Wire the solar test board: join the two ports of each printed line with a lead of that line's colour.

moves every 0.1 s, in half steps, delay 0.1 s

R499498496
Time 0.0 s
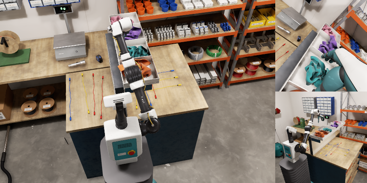C547 R466773625500600500483500598096t515488623i521606624m504606625r487607622l472604602e483778544

Rm500498500
Ri498500500m500481499r500489501l500498501
Ri496500500m500456485r500458494l502476507
Ri495500500m502445462r502437467l506446496
Rm502458456r503449447l507439468
Ri498500500m502482469r502476456l505461455
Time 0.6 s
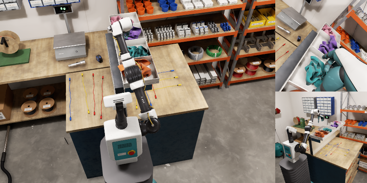C547 R466773625500600500483500598076t515488623i517605624m505553600r488551603l476563606e483778544

Rr501496479l501489465
Rm500499494l500501483
Rm500500495r500500498
R498490494r500501496l501500497e501492497
R497476492e502472489
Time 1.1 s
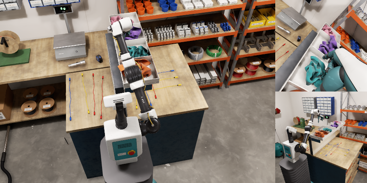C547 R466773625500600500483500598072t515488623i516605624m506544575r490539569l478539561e483778544

R498456490502500499500r500500498e503454486
R500438487r500500499e505442483
R499426485503500501500e505440483
R499428485503500501500e503442486
R498438490e502448493
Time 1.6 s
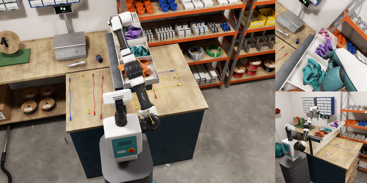C547 R467759622499600503483497598072t515488623i516605624m506544574r490540566l479539560e483766540

R498454494499500498500e500458500
R497470499e499476503
Re499494504
R497502497
Re502504499
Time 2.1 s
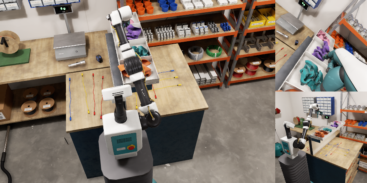C547 R467751622500600502483498598072t515488623i516605624m506544574r490540566l479539560e483756539

hold
hold
B500501499
B499503497
B497507495
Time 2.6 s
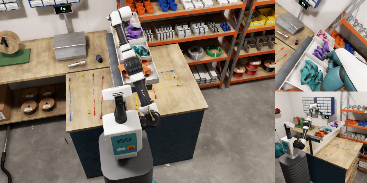C547 R467751621500600502483498598072t515488623i516605624m506544574r490540566l479539560e483757539

B496511492
R493494492 B495515489
B494519486
B492522484
B491525481
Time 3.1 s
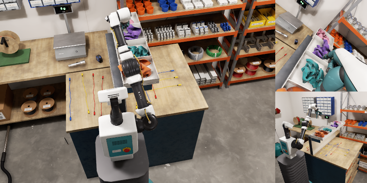C547 R466751617500600502487498599072t515488623i516605624m506544574r490540566l479539560e479757535

B490529478
B489532476
B488535474
B488539471
B487541469
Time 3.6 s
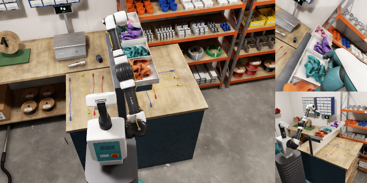C547 R463751609500600502495498600072t515488623i516605624m506544574r490540566l479539560e470757526

B486543467
B485547465
B484549464
B484550463
B483552461
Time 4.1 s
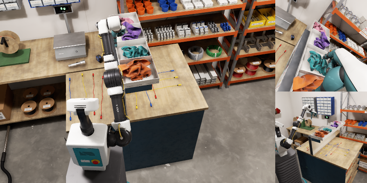C547 R457751597500600502508498600072t515488623i516605624m506544574r490540566l479539560e454757514

B483555459
B482556458
B482557457
B481559456
B482559456
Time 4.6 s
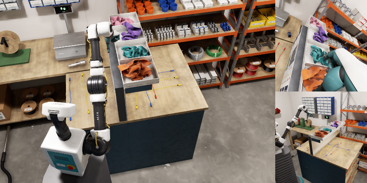C547 R449751583501600502523497597072t515488623i516605624m506544574r490540566l479539560e434757502

B481560456
B481560456
B481560455
B482560454
B482559455
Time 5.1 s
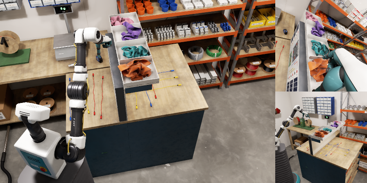C547 R437751570501600502538497592072t515488623i516605624m506544574r490540566l479539560e409757493

B481559456
B481558457
B482557458
B483555459
B483554460
